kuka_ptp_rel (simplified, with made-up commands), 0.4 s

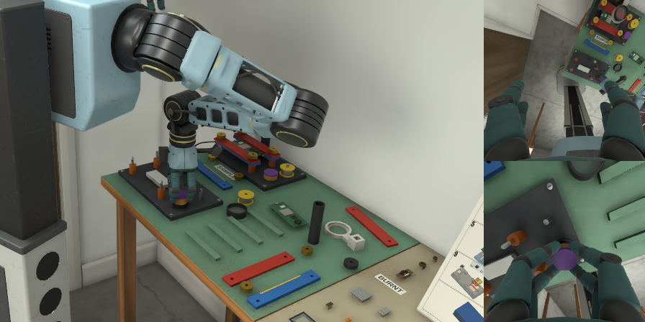R joints 52 49 -96 129 -132 80 41, 276 -132 46, 0 0 -100, -72 -69 0, 11, tips 19 -12 131, 19 15 130, -19 14 130, -19 -13 130. L joints 128 36 -97 104 -57 97 -22, 397 107 439, 0 0 -100, 0 -100 0, 112, tips 19 66 131, 19 -66 131, -19 -66 131, -19 66 131. Torso joints 756. Base. Camera -737 -825 759, 79 42 -45, 50 -86 8

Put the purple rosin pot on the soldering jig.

R: PTP_REL {A1 -0.87, A2 -0.53, A3 -0.59, A4 -1.55, A5 -1.13, A6 -1.14, A7 -0.25}
R: GRIP(0.0)
